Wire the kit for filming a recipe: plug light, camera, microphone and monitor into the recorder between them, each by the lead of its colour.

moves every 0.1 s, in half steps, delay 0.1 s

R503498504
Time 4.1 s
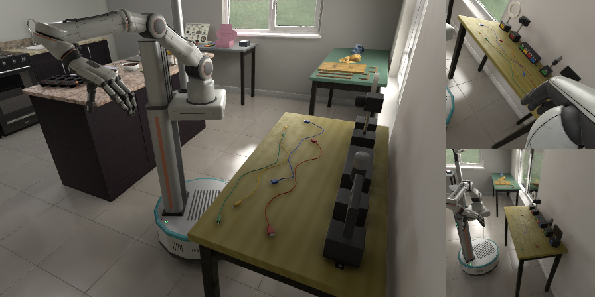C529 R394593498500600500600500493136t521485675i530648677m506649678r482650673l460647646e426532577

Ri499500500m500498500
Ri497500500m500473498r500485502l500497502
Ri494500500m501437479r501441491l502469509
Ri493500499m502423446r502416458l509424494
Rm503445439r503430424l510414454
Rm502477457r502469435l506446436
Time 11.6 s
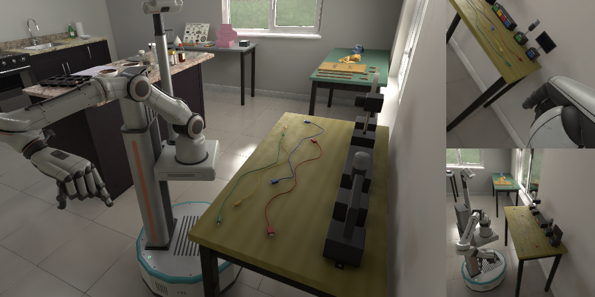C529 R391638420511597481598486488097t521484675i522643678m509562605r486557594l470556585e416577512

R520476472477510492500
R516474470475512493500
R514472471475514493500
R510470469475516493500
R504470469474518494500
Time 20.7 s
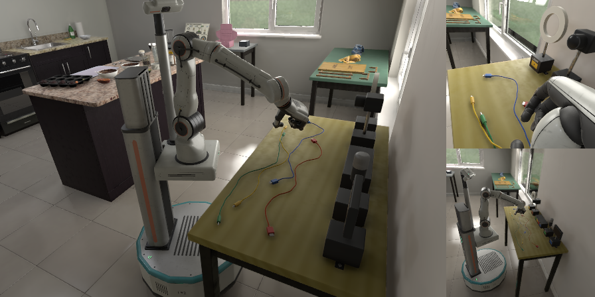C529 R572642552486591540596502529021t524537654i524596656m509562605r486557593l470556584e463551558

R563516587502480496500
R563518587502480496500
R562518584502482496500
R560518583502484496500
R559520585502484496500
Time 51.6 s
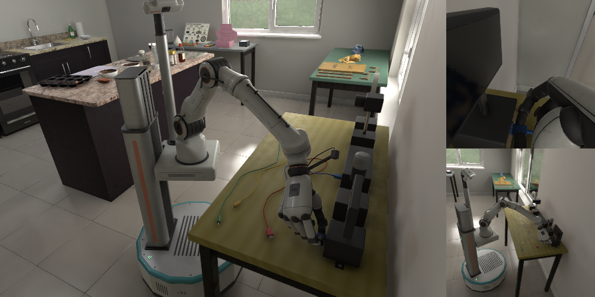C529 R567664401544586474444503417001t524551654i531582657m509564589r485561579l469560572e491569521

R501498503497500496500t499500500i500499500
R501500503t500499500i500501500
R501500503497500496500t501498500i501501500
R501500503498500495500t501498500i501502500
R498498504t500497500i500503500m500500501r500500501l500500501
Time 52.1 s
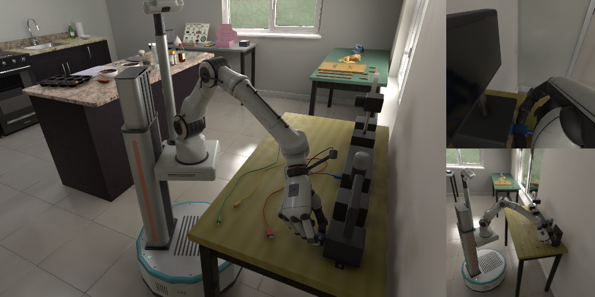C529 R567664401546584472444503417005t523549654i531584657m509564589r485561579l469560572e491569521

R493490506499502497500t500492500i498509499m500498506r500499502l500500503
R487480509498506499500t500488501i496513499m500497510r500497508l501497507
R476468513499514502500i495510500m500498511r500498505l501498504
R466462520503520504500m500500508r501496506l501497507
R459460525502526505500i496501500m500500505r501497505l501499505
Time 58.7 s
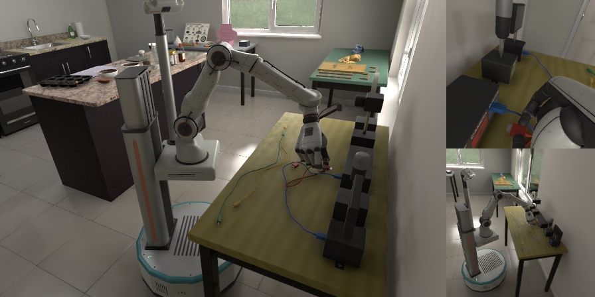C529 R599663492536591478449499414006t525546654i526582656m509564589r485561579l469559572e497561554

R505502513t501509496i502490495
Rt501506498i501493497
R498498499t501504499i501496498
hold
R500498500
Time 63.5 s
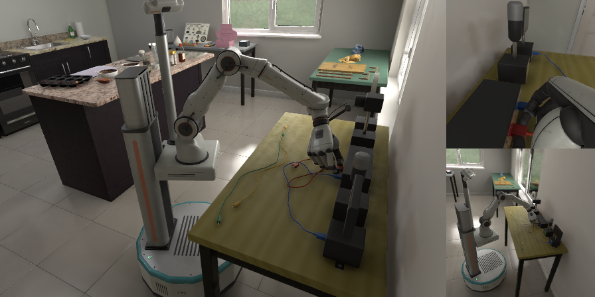C529 R611664488544585472445501416010t524543654i526585657m509564589r485561580l469559572e505566553

R480480510500516500500t500493501i497518500m500497511r500497510l501497508
R469476514502522501500t500498500i498512500m499500509l500499505
R461474522502528501500i500499500m499501506r500500505l501500504
R454472527502534501500i500495500m500501504r500500503l501500502
R449474533501538503500m500500502r500500503l501500502
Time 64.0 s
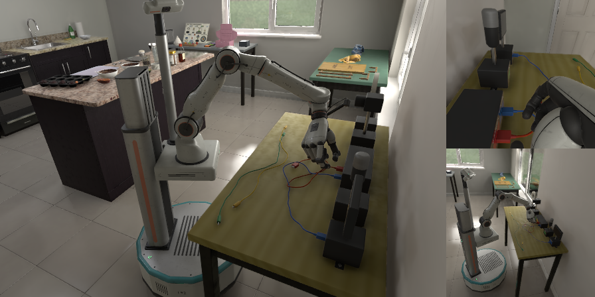C529 R604658492538586465430501429025t524536655i523601656m509562604r486558590l469557581e504566555

R444478534503538504500i500498500l500500502
R442480535504538502500r500499502l500500502
R439484536502538501500
R441486536501538503500l501499501
R442488535503538504500l501499501
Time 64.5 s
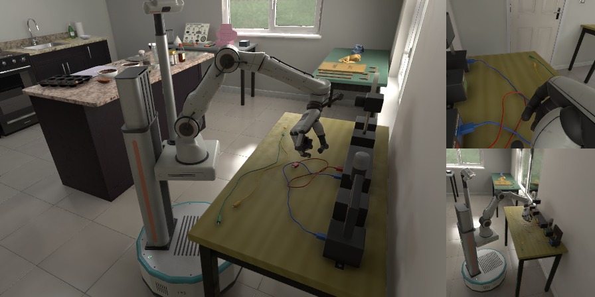C529 R586653502521587455408502460023t524536655i524598656m509562605r486557594l469556584e503565558

R442490535504538502500
R442494535504536502500
R447496533503538504500
R453498529503538504500
R459500527504538502500
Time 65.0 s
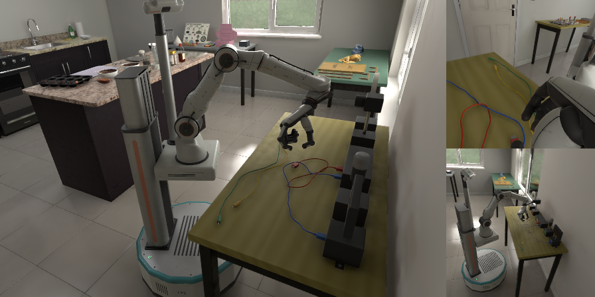C529 R572651511506588453401501490023t524536655i524598656m509562605r486557594l470555585e503564558

R465502523504538500500
R474504519504538502500
R482506514504538502500
R494510508503538499500
R504512502503538499500
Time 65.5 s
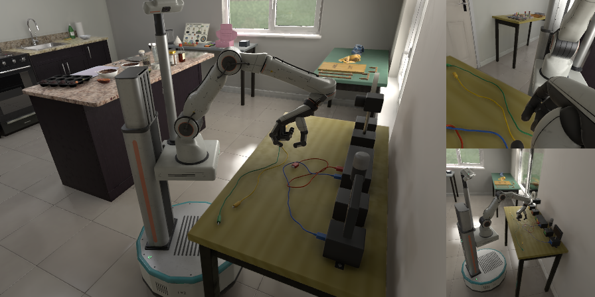C529 R565653516488589456404501529023t524536655i524598656m509562605r486557594l470555585e507568554

R515516496503536499500
R525518490503536499500
R533522482503536499500
R537526478504534497500
R533530476504532497500
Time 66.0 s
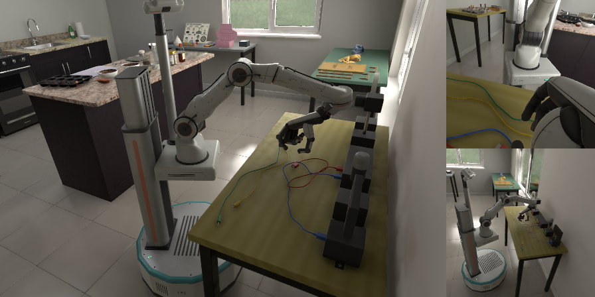C529 R570658514475590464418500557023t524536655i524598656m509562605r486557594l470555585e517577548

R525530479501526498500
R514526484499518497500
R505518489500512496500
R500508496
R499500497501502498500
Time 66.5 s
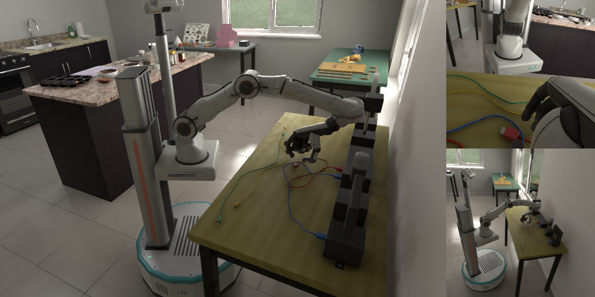C529 R575665510470591471431500573023t524536655i524598656m509562605r486557594l470555585e524587540

hold
hold
R491500491t500503500i500498500
R484500482t501505500i501496500
R476504476i501496500
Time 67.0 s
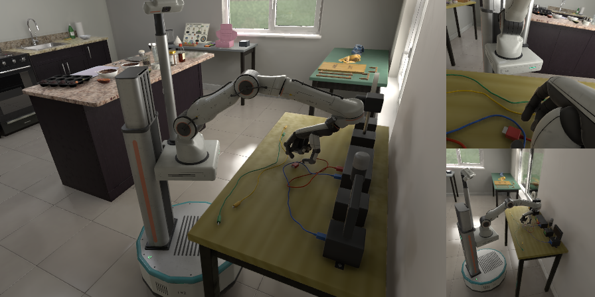C529 R574665508470591471431500573020t524538655i524596656m509562605r486557594l470555585e523587539

R473510474i500496500
R475514477i500496500
R481516484t500501500
R489516495t499499500
R496512503t500504498i501494498m500500497r500501497l500501497
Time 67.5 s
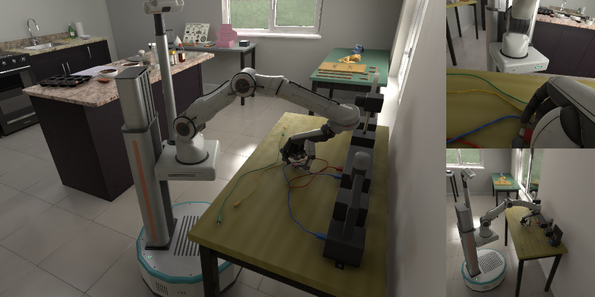C529 R568669503470591471432500573014t524541655i524592656m509561605r486557594l470555585e521585537

R505508513t500499500i500499500m500500501r500501500l501500500
R510502520t501504499i501496499m500500499r500500499l501500499
R512500521t500499501i499502501m500501502r500500502l500500502
R512500517r500500501l500500501
R510500511
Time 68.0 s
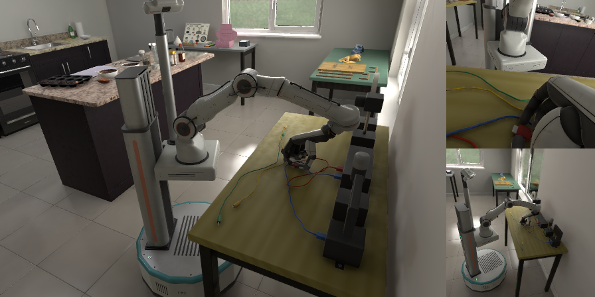C529 R571671507470591471431500573011t525543654i525589656m509562604r486557593l470556584e522586538

R507498508m500500501
R503500504
hold
Ri500501501
hold
Rt500503500i500498501
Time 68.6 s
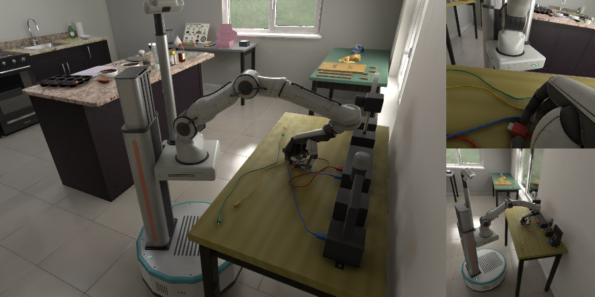C529 R572671508470591471431500573013t524542655i525591656m509562605r486557594l470556585e523587539

Rt500505500i500495500
hold
Rt500503500i501494500
Rt500502500i501495500
Rt500498500i500499500
Rt500503498i500495497m500500498r500500498l500500499
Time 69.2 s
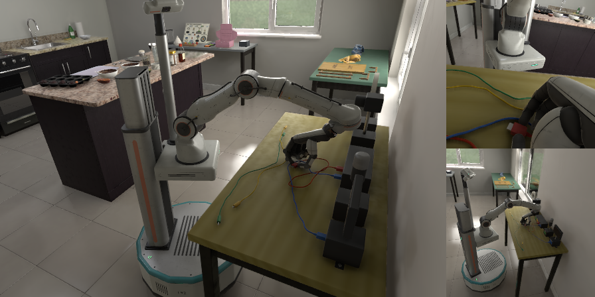C529 R572671509470591471432500573006t524547655i526585657m509562605r486557594l470556585e523587539

Rt501508496i501491495m500499495r500500496l501500496
Rt501512496i502488495r500500496
Rt501511496m500500495r500500496l501501496
Rm500500495r500500496l501501496
Rt501511496r500500496
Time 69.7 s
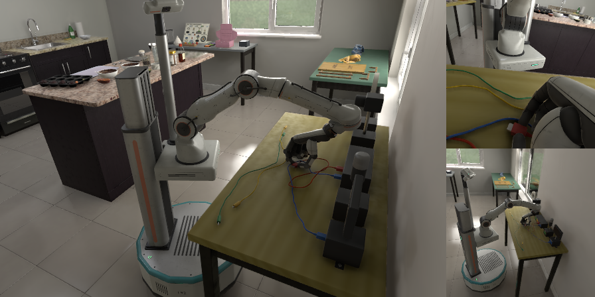C529 R572671509470591471432500573004t524547654i525584656m509561600r486557590l470556580e523587539

Ri502489495m500500496r500501496l500501497
R500498500m500500496r500501496l500501497
R504492495500496500500
R508482493500492500500m500501496r500501496l500501497
R511472492498486499500
